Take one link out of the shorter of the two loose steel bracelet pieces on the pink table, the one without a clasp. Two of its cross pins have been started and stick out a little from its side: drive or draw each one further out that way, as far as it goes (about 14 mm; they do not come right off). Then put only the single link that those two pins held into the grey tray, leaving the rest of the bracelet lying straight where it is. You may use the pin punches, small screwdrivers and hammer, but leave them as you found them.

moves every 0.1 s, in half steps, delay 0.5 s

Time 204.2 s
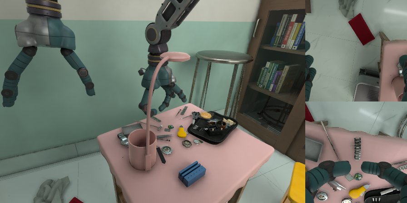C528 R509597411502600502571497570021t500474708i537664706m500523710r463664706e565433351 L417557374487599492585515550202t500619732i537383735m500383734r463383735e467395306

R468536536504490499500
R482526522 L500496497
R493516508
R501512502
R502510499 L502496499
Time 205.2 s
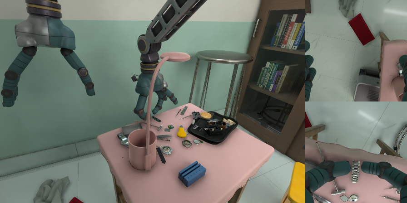C528 R502608420504600503566495575021t500474708i537664706m500523710r463664706e557455347 L417557374487599493585515550202t500619732i537383735m500383734r463383735e467395306

hold
hold
Rt500505501m500495500
hold
Rm500495500
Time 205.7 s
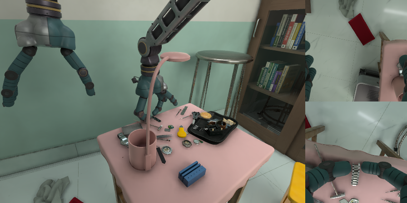C528 R502610420503600504566495575020t500475707i537664706m500523710r463664706e557457346 L417557374487599493585515550202t500619732i537383735m500383734r463383735e467395306

Rt500503501m500496500
Rt500498502m500499500
Rt500499501i500496503m500497499r500497503
Rt500501500i500490508m500495497r500492507
Rt500501500i500490508m500494497r500490508
R500500497t500503500i500490508m500493497r500490508
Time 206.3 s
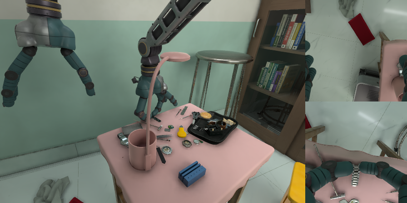C528 R502610420503600504566495575010t500480706i537664706m500518710r463664706e557457346 L417557374487599493585515550202t500619732i537383735m500383734r463383735e467395306

R498492501i500490507r500490508
R497482503i500489507r500490507
R497472500t500504499i500489507r500489507
R500464497t500505498i500489507m500493497r500489507
R503458497i500489506r500489506
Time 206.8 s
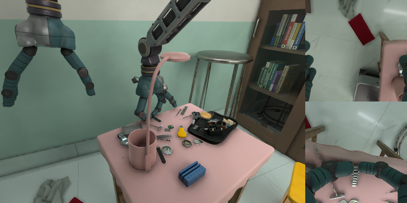C528 R502610420503600504566495575009t500480706i537655714m500517710r463656713e557457346 L417557374487599493585515550202t500619732i537383735m500383734r463383735e467395306

R502464499i500489506r500489506e507494505
Ri500489506m500494497r500489506e504510499
Rt500504498i500491505r500490505
Rt500503498m500495498
Ri500499501r500497501
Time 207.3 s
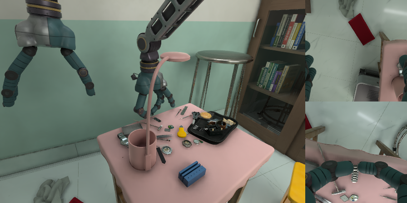C528 R501605421503600505566495575008t500479708i537639725m500516711r463640724e557452347 L417557374487599492585515550202t500619732i537383735m500383734r463383735e467395306

R507496499500492500500i500502499m500496498r500502499
R515498503500478500500i500504498r500504498
R521498507500466500500i500505497r500506497
R522498505500464500500i500506497r500506497
R521496504498464501500i500505497r500506497
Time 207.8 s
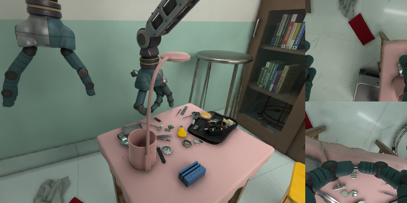C528 R501602421503600504566495575008t500480708i537625732m500516711r463625732e559449348 L417557375487599492585515550202t500619732i537383735m500383734r463383735e467395306

R522498505498464501500i500505498
R522498508500464500500i500504498r500503498
R521498507500466500500r500503499
R518508503500474500500r500502499
R510528500
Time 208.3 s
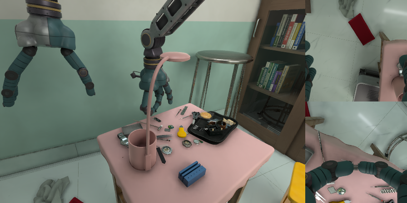C528 R505602422502600505545495589008t500480708i537632729m500516711r463631729e562448350 L417557375487599493585515550202t500619732i537383735m500383734r463383735e467395306

R502536496
R500524497
R501508502503500500500
R502504499
hold
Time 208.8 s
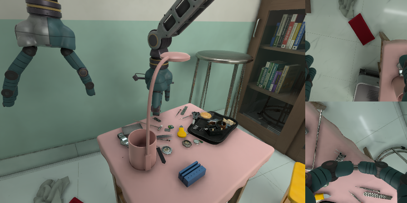C528 R510604424500600505517495598008t500480708i537636727m500516711r463636726e568449352 L417557374487599493585515550202t500619732i537383735m500383734r463383735e467395306

R500502497
Ri500497502m500494497r500497502
Rt500503499i500493503r500493503
Ri500492504m500493497r500492504
Rt500502499i500498501m500496498r500498501
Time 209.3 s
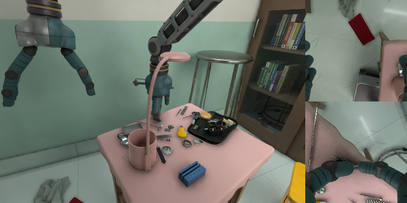C528 R510609424500600505517495598008t500480707i537636727m500517711r463636726e567455350 L417557375487599493585515550202t500619732i537383735m500383734r463383735e467395306

Rt500499500i500505497m500499500r500505498
Ri500506497m500501500r500506497
Rt500498501m500502500
Rt500497501m500503500
Rt500496501m500504500
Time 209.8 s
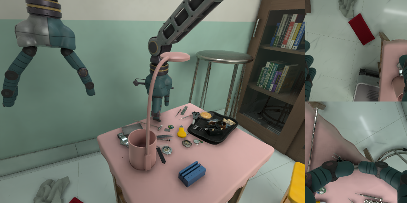C528 R510610424500600505517495598008t500480707i537629730m500517712r463629730e567456350 L417557374487599493585515550202t500619732i537383735m500383734r463383735e467395306

Rt500494501
R502500496t500494501
Rt500494501
Rm500501500
R502492496t500496502
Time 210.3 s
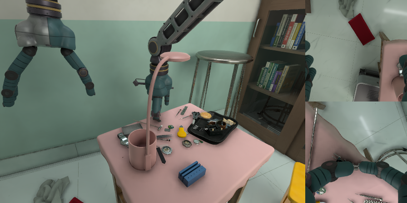C528 R510610424500600505517495598011t500480706i537635727m500519712r463635727e567456350 L417557374487599493585515550202t500619732i537383735m500383734r463383735e467395306

R502476496t500497502
R500462490502508499500t500497502i500512493m500502500r500512493
R498452478502522499500t500501500i500519488m500502499r500519488e504452505
R496462470500532500500t500502500i500521486m500501499r500520486
R500478472500536500500i500516488r500516488
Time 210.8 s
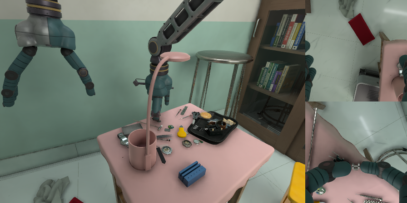C528 R510610424500600505517495598019t500474706i537635727m500522711r463635727e567456350 L417557375487599493585515550202t500619732i537383735m500383734r463383735e467395306

R500490477499534498500i500510492r500511491
R499492480497532500500i500505495
R499492480497532500500r500503497
R501494479499532498500i500502498r500502498
R500494477500532500500
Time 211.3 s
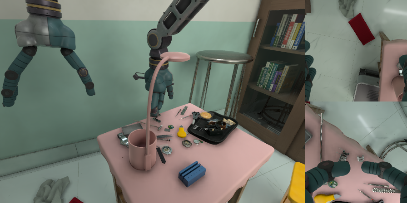C528 R510602420501600507534493594022t500473707i537656714m500523711r463654714e568443352 L417557374487599492585515550202t500619732i537383735m500383734r463383735e467395306

R498492478500532500500
R502492486500524500500
R499494493499512498500
R500496497
hold
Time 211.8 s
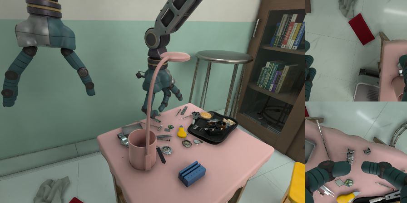C528 R510601415504600505562493578021t500474708i537664707m500523711r463663707e564438351 L417557375487599492585515550202t500619732i537383735m500383734r463383735e467395306

hold
R501518494501492502500
R500536490501486502500e500544500
R500536490500488500500e502548499
R499518496
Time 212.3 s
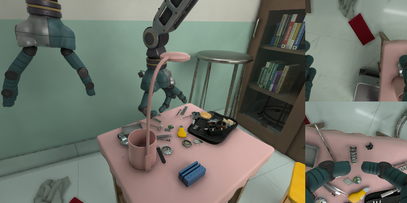C528 R510600412505600504573493568021t500474708i537664707m500523711r463664707e561435350 L417557375487599493585515550202t500619732i537383735m500383734r463383735e467395306

R500508500
R502508499
R502510496
R500508497
R502506499
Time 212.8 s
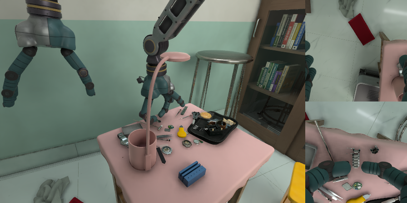C528 R509607411505600505568494573021t500474708i537664707m500523711r463664707e562441350 L417557375487599493585515550202t500619732i537383735m500383734r463383735e467395306

R502506499
R502506499t500500501
hold
Rt500499502
hold
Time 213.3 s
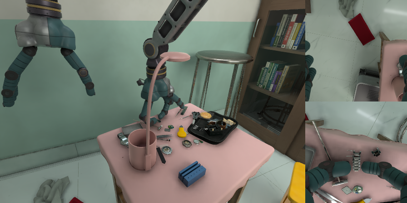C528 R509609411504600505568494573021t500474707i537664707m500523711r463664707e561444350 L417557374487599493585515550202t500619732i537383735m500383734r463383735e467395306

Rt500502502m500497500
Rt500504501m500495500
Rt500504501m500495500
Rt500504501m500495500
hold
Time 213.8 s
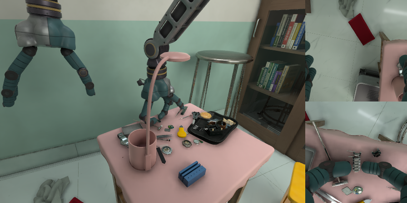C528 R509610411503600504568495573020t500475707i537664707m500523711r463664707e562445350 L417557374487599493585515550202t500619732i537383735m500383734r463383735e467396306

Rt500499500i500499501m500498499r500499501
Rt500502499i500493506m500496498r500493506
Rt500503498i500490508m500493496r500490508
Rt500504499i500490508m500494497r500490508
Ri500490508r500490508
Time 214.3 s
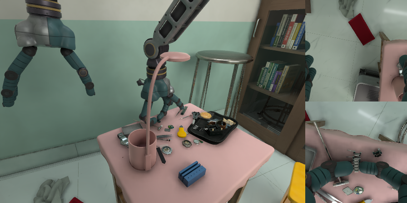C528 R508610411503600504568495573010t500479707i537664707m500518711r463664707e562445350 L417557374487599493585515550202t500619732i537383735m500383734r463383735e467396306

Ri500490507r500490507
R509496498i500489507r500489507
R511488494i500489507r500489507
R508478494t500505498i500489507m500494497r500489507
R502470496i500489506r500489506
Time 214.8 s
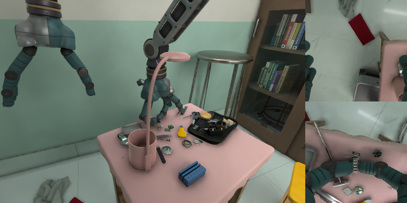C528 R509610411503600504568495573009t500479707i537654715m500516710r463654715e562445350 L417557374487599493585515550202t500619732i537383735m500383734r463383735e467396306

R500464500i500490505r500489506
R502466499i500492504r500489506
R502476499i500492503r500491505
hold
hold
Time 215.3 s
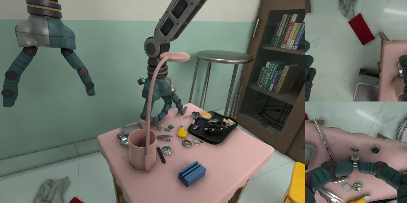C528 R510607411504600505568493573009t500479708i537637726m500516710r463640724e562441350 L417557375487599492585515550202t500619732i537383735m500383734r463383735e467395306

hold
R508498507500488500500
R517498515500474500500
R522498521500470500500
R522496521501470502500
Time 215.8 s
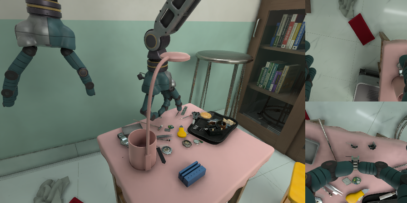C528 R510602411504600505568493573009t500479708i537624732m500516710r463626731e563435351 L417557374487599493585515550202t500619732i537383735m500383734r463383735e467395306

R521496519501470502500
R521496519500470500500
R521498519500470500500
R522498521500472500500e528530506
R521498519501472502500e531526506
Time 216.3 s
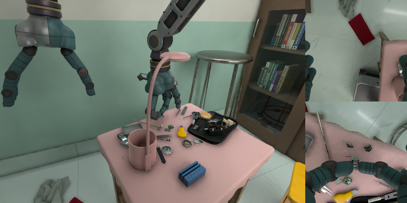C528 R513602414504600506554493584009t500479708i537624732m500516710r463626732e565437351 L417557375487599493585515550202t500619732i537383735m500383734r463383735e467395306

R519500518501472502500
R512516511500482500500
R505532503502496499500
R500530497
R500516497 Le491512502
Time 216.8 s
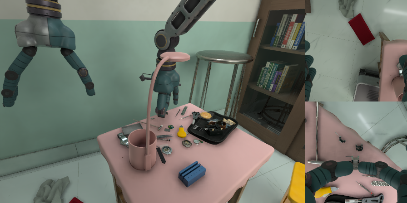C528 R518603420502600506528494596009t500479708i537624732m500516710r463626732e573440353 L417557375487599493585515550202t500619732i537383735m500383734r463383735e467395306

R500504500
R500504497
R500504497
hold
hold
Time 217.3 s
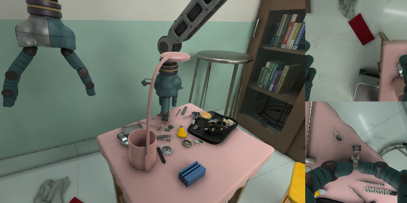C528 R520609422501600507517493598009t500479708i537624732m500516710r463626732e575447354 L417557375487599493585515550202t500619732i537383735m500383734r463383735e467395306

R502500499500498500500t500503498m500495498r500499500
Rt500501500m500499500
Rt500499500m500501500r500501500
Rt500498500m500502500r500501500
Rt500497500
Rt500496501m500503500
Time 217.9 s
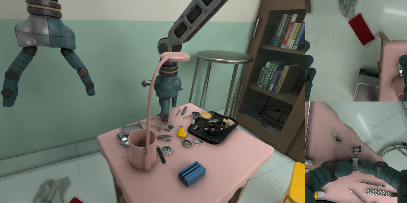C528 R520610422501600507518493598009t500479707i537624732m500516710r463626732e574448353 L417557374487599493585515550202t500619732i537383735m500383734r463383735e466395306

R500498497t500495501i500503499m500504500r500502499
hold
Rt500495502i500502499
hold
R500494497
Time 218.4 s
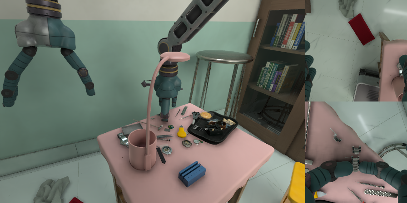C528 R520610422501600507517493598011t500478706i537624732m500518711r463626732e575448353 L417557374487599493585515550202t500619732i537383735m500383734r463383735e466395306

R502482496t500497502
R499466496500498500500t500500501i500538476m500499499r500537476
R492456496500486500500t500503500i500533481m500499500
R485456494497472500500t500505500i500529480m500498500
R481474489497464500500t500502499i500508493m500498499r500508493
R480488491497464500500t500503499i500500499m500496498r500495504
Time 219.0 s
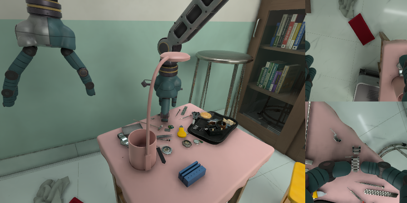C528 R520610422501600507517493598019t500474707i537626731m500522711r463627731e575448353 L417557375487599493585515550202t500619732i537383735m500383734r463383735e466395306

R474496487497462500500t500499500i500502498m500499500r500501499e499532498
R474496490497462500500t500501500i500499500m500498500r500499501
R474494490499464498500i500504497m500501501r500504497
R474494487500464500500i500501499m500499500r500501499
R474494487500462500500t500503499i500495505m500496499r500494505
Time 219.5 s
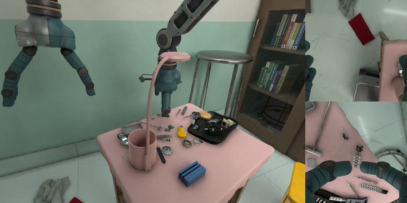C528 R518601421500600507499493600015t500476708i537662709m500520710r463663707e576440354 L417557374487599492585515550202t500619732i537383735m500383734r463383735e466395305

R474494490498462501500t500501500i500500499m500501501r500501499
R474494490498464501500i500502498
R480496491500468500500
R487496493500480500500i500506494
hold
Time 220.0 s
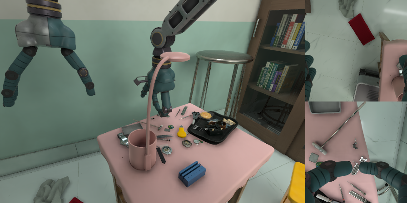C528 R511601418499600504464495593013t500477708i537664707m500518710r463663707e575444354 L417557375487599493585515550202t500619732i537383735m500383734r463383735e466395306

R502496499
hold
hold
R500498497500502500500
R500506497500510500500
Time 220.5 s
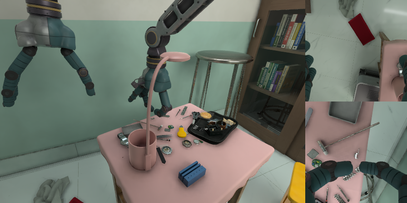C528 R505601416498600503437496578012t500478707i537659711m500519711r463664707e573446353 L417557375487599493585515550202t500619732i537383735m500383734r463383735e466395306

R497516497500518500500
R497522497500522500500
R500522497500520500500
R500516497503512500500
R500510497
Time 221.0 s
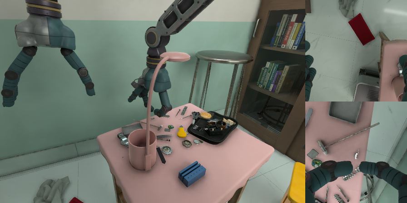C528 R505601416497600503438496578012t500478707i537659711m500519711r463664707e573446353 L417557374487599493585515550202t500619732i537383735m500383734r463383735e466395306

R500506500
R502506499
R500508497
R500508497500500500500
R502506499
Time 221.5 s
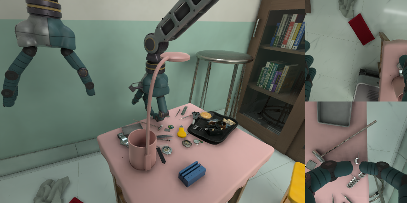C528 R504607416498600502451497587012t500478707i537659711m500519711r463664707e570451352 L417557375487599493585515550202t500619732i537383735m500383734r463383735e466395306

R502504499
R502504499t500500501
hold
hold
Rt500504501i500505495m500495500
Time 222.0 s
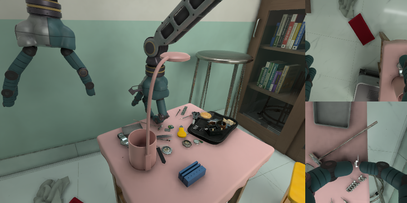C528 R504610416498600503451496587012t500478707i537659711m500519711r463664707e569454351 L417557374487599493585515550202t500619732i537383735m500383734r463383735e466395306

hold
Rm500495500
Rt500503501m500496500
Rm500496501
Rt500502502m500496501
Rt500498501i500506495m500499500r500499501
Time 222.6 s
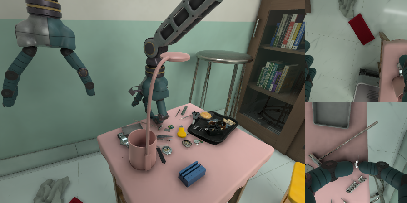C528 R504610416498600503451497587008t500481706i537658712m500517710r463664707e569454351 L417557374487599493585515550202t500619732i537383735m500383734r463383735e466395306

Rt500500499i500502498m500497497r500493506
Ri500496503r500490508
Rt500502500i500491507m500496498r500490508
Ri500493505r500490508
Ri500497502r500490507
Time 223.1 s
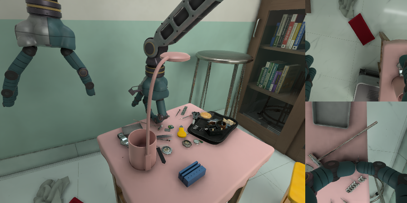C528 R504610416498600503451496587000t500484707i537658712m500512711r463664707e569454351 L417557374487599493585515550202t500619732i537383735m500383734r463383735e466395306

Rr500489507
R503498497i500503498r500490507
R503488497r500489506
R503480497e507500502
R502470499i500502498
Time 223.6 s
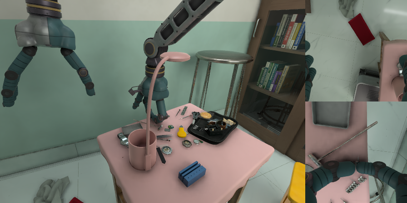C528 R504610416498600503451497587001t500483706i537645722m500512710r463651717e569455351 L417557374487599493585515550202t500619732i537383735m500383734r463383735e466395306

R500468497m500497499r500496502
R500468497t500502499
R502470499
R502472499
R500476500
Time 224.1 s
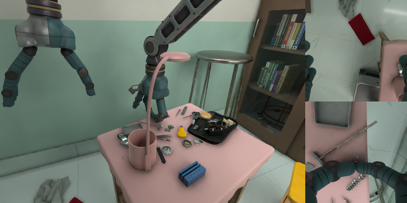C528 R504608416498600503451496587000t500484707i537645723m500511710r463635727e570452352 L417557375487599492585515550202t500619732i537383735m500383734r463383735e466395306

R500486497
hold
hold
R480496478500504500500
R459498456501508502500
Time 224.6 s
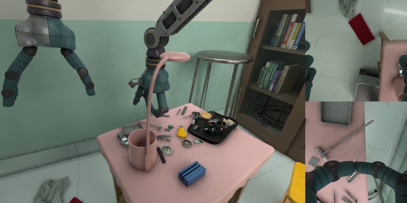C528 R504601416498600504451496587000t500484707i537639726m500511710r463632729e572446353 L417557374487599492585515550202t500619732i537383735m500383734r463383735e466395306

R447498443503510500500
R449496446503508500500 L500496497
R449496446501508502500e463496489
R452496446500508500500e466506489
R449498446500508500500e459502484
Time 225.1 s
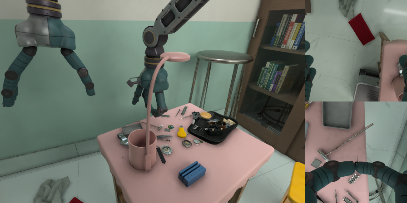C528 R501600413498600503453496588000t500484707i537639726m500511710r463632729e571444353 L417557374487599492585515550202t500619732i537383735m500383734r463383735e466395305

R450500448500508500500e456506484 L502496499
R464516462
R482532478498500501500
R494528492500500503500 L503496500
R500514497
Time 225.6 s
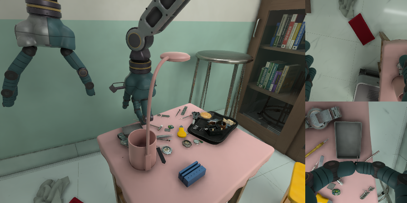C528 R488600399498600505461494592000t500484707i537639726m500511710r463632729e562439350 L417557374487599493585515550202t500619732i537383735m500383734r463383735e466395305

R502504499
R502504499
R502502499
R502500499
L502496499
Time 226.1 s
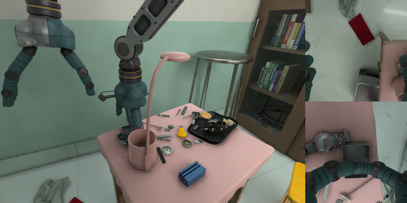C528 R481607392498600506464494593000t500484707i537638726m500511710r463632729e554442347 L417557375487599493585515550202t500619732i537383735m500383734r463383735e466395305

hold
Ri500506496
Rt500501500i500502499m500499500
Rt500499500i500501500m500501500
Rt500498500m500502500
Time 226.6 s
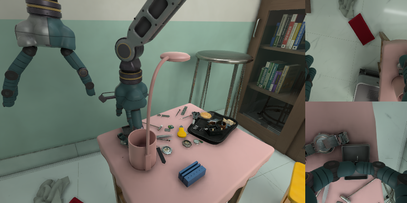C528 R481607392498600506464494593000t500484707i537638726m500511710r463632729e554443347 L417557374487599493585515550202t500619732i537383735m500383734r463383735e467395305

Rt500497500m500502500
Rt500496501i500499501m500503500
Rt500496501i500499501m500504500r500502499
Rt500495501i500500501m500503500
Ri500502499
Rt500496501
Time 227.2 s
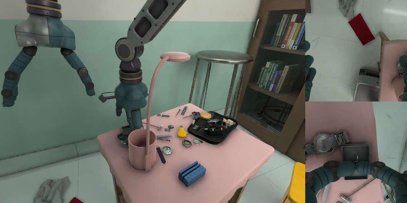C528 R481607392498600505464494593000t500484707i537639726m500512710r463632729e554443347 L417557374487599493585515550202t500619732i537383735m500383734r463383735e467395305

hold
Rt500497502
hold
Rt500498502
hold
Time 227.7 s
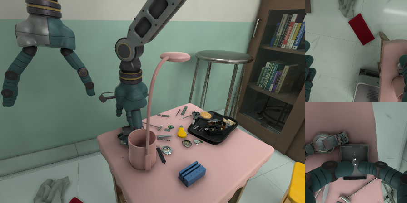C528 R481608392497600506464494593007t500480706i537634729m500516710r463633728e554443347 L417557374487599493585515550202t500619732i537383735m500383734r463383735e467395305

R502498496
R502486496
R502474499t500499502
R504458505t500501501i500509494m500501500r500509495
R512448511t500499500i500516489m500504500r500519488
R533446522t500494499i500512492m500510500r500521486 L502496499
R553448537t500491499i500514488m500511500r500518487
